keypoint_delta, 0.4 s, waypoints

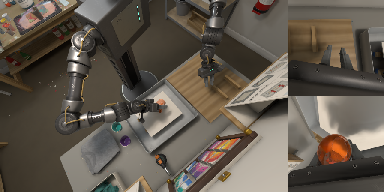R 1 783 241, 70 68 21, -70 62 35, 60. L 304 770 367, 20 82 -54, -94 0 -35, 24. Base. Camera 915, -13 92 37, 99 14 0

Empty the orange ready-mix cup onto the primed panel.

R484510489514464475554444525 L500500500 B500500500
